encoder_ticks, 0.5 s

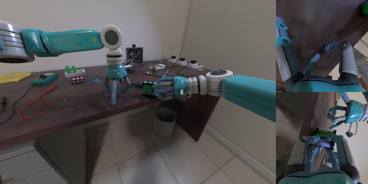R joints 60 -8 -25 31 97 -63 -45, 507 171 797, -13 94 -31, 68 31 66, 24, tips 0 -18 123, 19 0 123, 0 19 123, -19 0 123. L joints 41 58 -41 109 -112 96 -8, 424 314 779, -1 1 -100, 53 -85 -1, 20, tips 0 18 111, 96 0 108, 0 -16 111, -96 0 108. Torso joints 375. Camera 155 47 991, 74 45 -49, 52 -86 0
2732,1959,1766,2395,3147,1333,1534,24,0,-18,123,19,0,123,0,19,123,-19,0,123,2514,2709,1577,3292,776,3140,1952,20,0,18,111,96,0,108,0,-16,111,-96,0,108,375

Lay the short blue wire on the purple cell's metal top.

2732,1959,1767,2396,3148,1333,1534,9,0,-13,121,13,0,121,0,11,120,-12,0,120,2507,2701,1568,3282,762,3126,1948,12,0,14,110,91,0,112,0,-11,109,-92,0,113,375
